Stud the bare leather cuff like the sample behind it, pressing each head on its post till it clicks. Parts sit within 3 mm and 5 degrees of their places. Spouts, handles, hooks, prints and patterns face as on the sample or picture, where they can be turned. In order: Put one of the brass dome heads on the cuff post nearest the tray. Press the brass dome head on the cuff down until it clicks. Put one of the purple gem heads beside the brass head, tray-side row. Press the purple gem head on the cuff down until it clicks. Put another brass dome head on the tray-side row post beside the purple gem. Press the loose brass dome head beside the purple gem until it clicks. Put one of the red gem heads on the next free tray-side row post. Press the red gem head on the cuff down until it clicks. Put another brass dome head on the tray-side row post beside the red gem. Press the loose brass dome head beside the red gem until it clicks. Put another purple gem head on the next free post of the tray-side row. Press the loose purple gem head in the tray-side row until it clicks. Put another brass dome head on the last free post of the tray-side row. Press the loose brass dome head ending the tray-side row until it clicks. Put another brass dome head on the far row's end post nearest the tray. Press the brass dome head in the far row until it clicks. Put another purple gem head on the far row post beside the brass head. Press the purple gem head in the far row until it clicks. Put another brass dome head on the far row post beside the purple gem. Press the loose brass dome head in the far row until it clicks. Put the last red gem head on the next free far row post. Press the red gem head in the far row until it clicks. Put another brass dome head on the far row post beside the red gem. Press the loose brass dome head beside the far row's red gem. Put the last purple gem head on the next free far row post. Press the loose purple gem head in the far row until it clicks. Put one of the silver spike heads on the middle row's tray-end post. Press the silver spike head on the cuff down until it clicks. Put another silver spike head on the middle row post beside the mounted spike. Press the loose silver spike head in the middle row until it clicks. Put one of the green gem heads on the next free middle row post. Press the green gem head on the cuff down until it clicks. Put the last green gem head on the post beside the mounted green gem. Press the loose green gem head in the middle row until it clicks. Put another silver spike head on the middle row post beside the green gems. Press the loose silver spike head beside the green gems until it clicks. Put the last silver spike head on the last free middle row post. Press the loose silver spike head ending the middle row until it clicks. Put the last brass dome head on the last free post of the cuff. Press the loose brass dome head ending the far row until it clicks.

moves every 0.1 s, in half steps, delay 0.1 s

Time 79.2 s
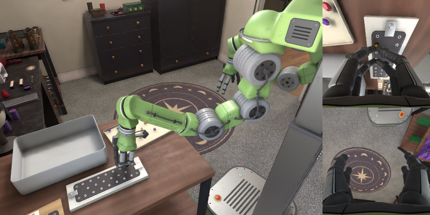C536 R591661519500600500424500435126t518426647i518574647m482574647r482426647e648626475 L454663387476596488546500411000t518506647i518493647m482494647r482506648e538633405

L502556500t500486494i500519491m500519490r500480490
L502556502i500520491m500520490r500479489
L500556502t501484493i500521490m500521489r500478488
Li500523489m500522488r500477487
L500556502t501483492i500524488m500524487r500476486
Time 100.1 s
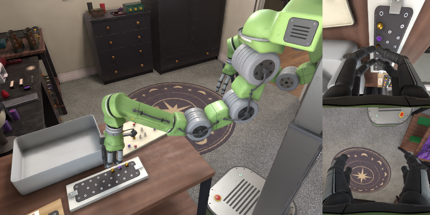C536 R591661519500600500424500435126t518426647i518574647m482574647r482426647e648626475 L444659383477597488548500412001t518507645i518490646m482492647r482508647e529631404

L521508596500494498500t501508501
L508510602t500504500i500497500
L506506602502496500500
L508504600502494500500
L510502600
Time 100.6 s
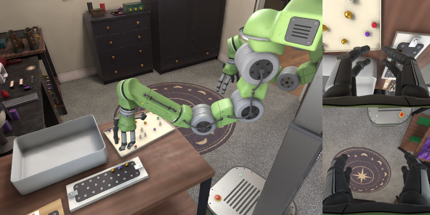C536 R591661519500600500424500435126t518426647i518574647m482574647r482426647e648626475 L452660408478596486551500414029t519522647i518477647m482477647r482522647e535634414

L510502602500496500500
L510502602502496500500
L510504602502496500500
L507504596500494500500
L507506576500492500500
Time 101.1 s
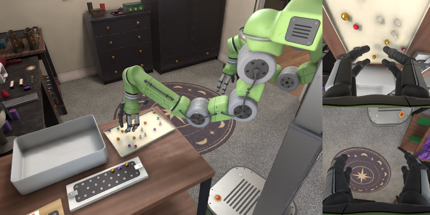C536 R591661519500600500424500435126t518426647i518574647m482574647r482426647e648626475 L453661439479597485555500417030t518523646i518477647m482477647r482523647e533633425

L507506552502492502500
L504504524502494502500
hold
hold
hold
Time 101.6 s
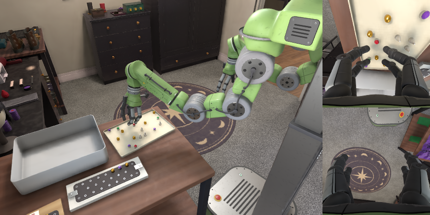C536 R591661519500600500424500435126t518426647i518574647m482574647r482426647e648626475 L454662451479596484560500420030t518523646i518477647m482477647r482523647e531632430

hold
L502524500t500498500i500503500m500503500r500497500
L502544500t500492500i500509500m500508500r500491500
L504536500t500499500i500502499m500502499r500498499
L502514500t500495499i500508498m500508498r500492498
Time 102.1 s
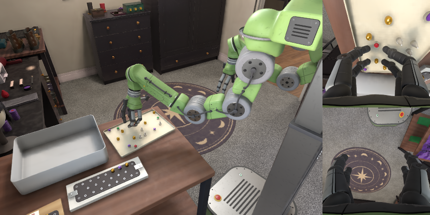C536 R591661519500600500424500435126t518426647i518574647m482574647r482426647e648626475 L454668451479597484560500420024t518520646i518480647m482480647r482520647e532635430

L502504500t500497500i500504500m500504500r500496500
Lm500503501r500497501
Lt500497501i500503501m500503501r500498501
Lt500499500i500501500m500501500r500499500
Lt500495498i500507497m500507497r500493497
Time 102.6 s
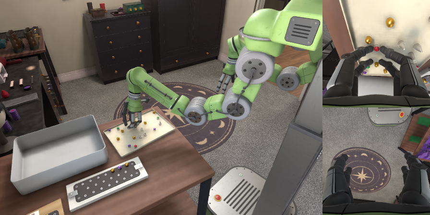C536 R591661519500600500424500435126t518426647i518574647m482574647r482426647e648626475 L454670451479597484560500420013t518515646i518486647m482485647r482514647e532636430

Li500506498m500506498r500494498
Lt500497499m500504499
Li500504499r500499500
hold
hold
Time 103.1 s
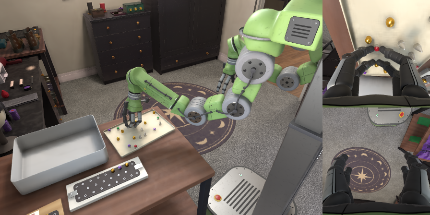C536 R591661519500600500424500435126t518426647i518574647m482574647r482426647e648626475 L454670451479597484560500420010t518514646i518488646m482491645r482508645e533636430

L502496500
L502488500
L502478498t500496499i500505499m500501500r500499500
L503466486500502500500
L501458468500504500500i500506498
L498468440500506500500t500496499m500502500r500498500
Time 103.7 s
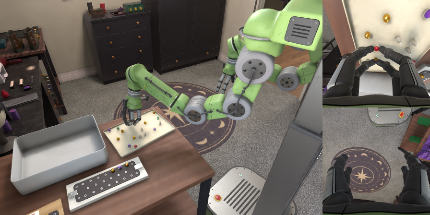C536 R591661519500600500424500435126t518426647i518574647m482574647r482426647e648626475 L454664449479596485559500419010t518513646i518488647m482492645r482507645e532634429

L496484416i500507497m500502499
L495494404500504498500t500495498
L495494402500504500500r500498499e506498461
Re500502500 L495494402500504500500e508496461
L495494404498504500500
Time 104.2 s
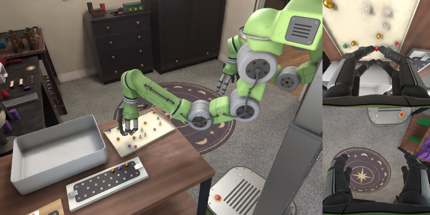C536 R591661519500600500424500435126t518426647i518574647m482574647r482426647e648626475 L453661428478597486556501417009t518513646i518488646m482493645r482507645e534634420

L495494404498504500500m500502499
L497494404i500507497r500498499
L497490404500504500500t500495498
L493488404
L481490409498504500500i500508497m500503499
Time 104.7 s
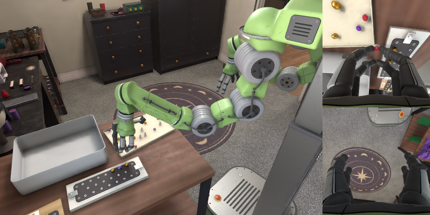C536 R591661519500600500424500435126t518426647i518574647m482574647r482426647e648626475 L451659399478597487552501415009t518513646i518488646m482493644r482506645e534633410

L468494417498504500500
L447498431500504500500t500494498r500497499
L430498444500504502500
L438504460498506502500
L457508476498510502500
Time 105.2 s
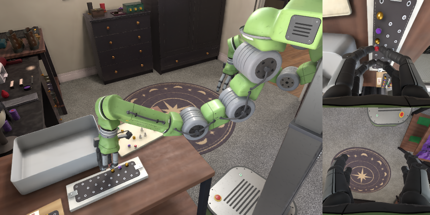C536 R591661519500600500424500435126t518426647i518574647m482574647r482426647e648626475 L440659380478597488549500413009t518513646i518488646m482493644r482506645e523628401

L479504490
hold
hold
hold
L502500500
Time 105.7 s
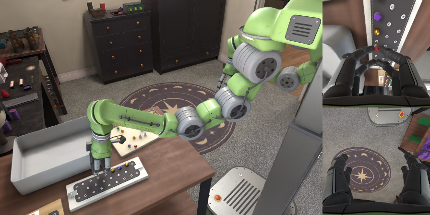C536 R591661519500600500424500435126t518426647i518574647m482574647r482426647e648626475 L434660377477597488545500411009t518513646i518488646m482493644r482506645e519626399

L502500500
hold
hold
L504512502e498518500
L504526502e500524500
L502526500e502516502
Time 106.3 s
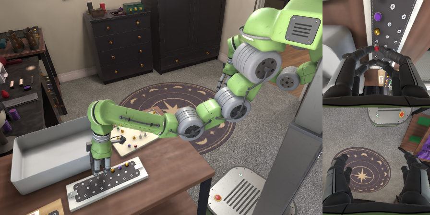C536 R591661519500600500424500435126t518426647i518574647m482574647r482426647e648626475 L434660377477597488545500411009t518513646i518488646m482493644r482506645e519628399

L500514500e502504500
L504508500e502502500
hold
hold
hold
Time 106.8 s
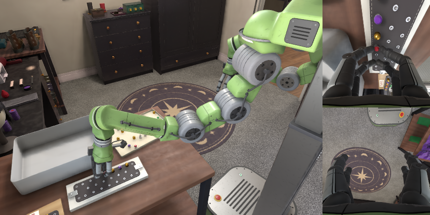C536 R591661519500600500424500435126t518426647i518574647m482574647r482426647e648626475 L434666377477597488545500411009t518513647i518489646m482493644r482506645e520630399

hold
L502498500t500497499i500504499m500502500r500499500
L502496500t500499500i500501500m500501500r500499500
Lt500501500i500499500m500499500r500501500
L502496500t500502500i500498500m500498500r500502500
L504488500t500502500i500498500m500497500r500503500
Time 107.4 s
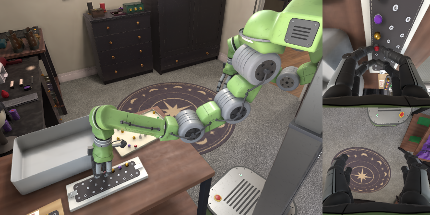C536 R591661519500600500424500435126t518426647i518574647m482574647r482426647e648626475 L434666377477597488545500411011t518514647i518488647m482492645r482507645e520630399

L504478500t500503500i500497500m500497500r500503500
L504482500t500501500m500495501r500506501
Li500498500m500495501r500506501
Lm500495501r500506501
Li500499500
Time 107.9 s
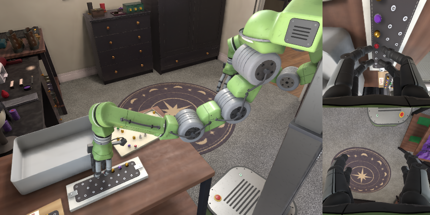C536 R591661519500600500424500435126t518426647i518574647m482574647r482426647e648626475 L434663377477597488545500411017t518517647i518484647m482487646r482513646e519629399

Lt500496500i500503500m500501501r500498501
Lt500494500i500505500m500503501r500496501
Lt500494500i500505500m500504500
Lt500494500i500505500m500505500r500494500
Lt500494500i500505500m500505500r500494500
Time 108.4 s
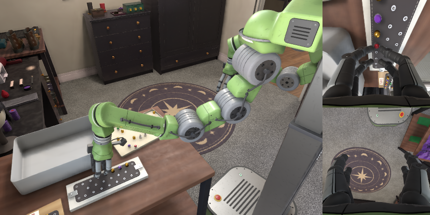C536 R591661519500600500424500435126t518426647i518574647m482574647r482426647e648626475 L434663377477597488545500411009t518512647i518487647m482486647r482513647e519629399

Lt500494500i500505500m500505500r500494500
L502500500i500506500m500505500r500495500
L502514500t500496498i500505498m500504498r500495498
L502530500t500488494i500517492m500516493r500483492
L504546502i500516492r500484492
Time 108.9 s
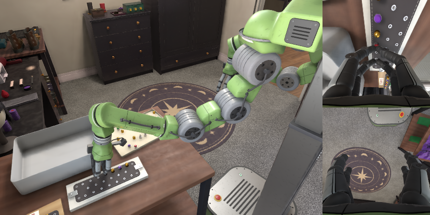C536 R591661519500600500424500435126t518426647i518574647m482574647r482426647e648626475 L434663377477596488545500411000t518505647i518492648m482493647r482506647e519629399

L502558502t500490496i500515493m500513494r500486493
L502560502t501489496i500517493m500514494r500485493
Lt501489496i500519492m500515493r500484492
Lt501488495i500520491m500517492r500483491
Lt501487494i500521490m500518490r500482490
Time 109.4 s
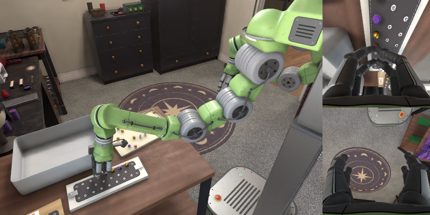C536 R592661519499600500424499435126t518426647i518574647m482574647r482426647e648626475 L434664376475596488545501411000t518504646i518491647m482494646r482505647e520630399

L500552504
L500522504t501494497i500514494m500510494r500490494
L502490504t501508500i500498498m500495499r500506498
L513470509t501517501i500487500m500484501r500517500
L530458517t500518501i500485501m500484501r500517501
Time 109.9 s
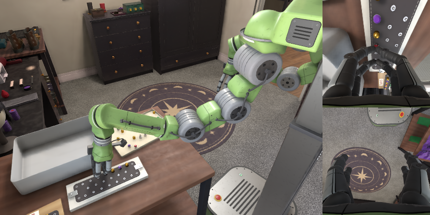C536 R591661519500600500424500435126t518426647i518574647m482574647r482426647e648626475 L434664377478597489545500411000t518505645i518492646m482493645r482506646e519629399

L559468530t500512501
L577486545
L566498562
L544502578
L514508587
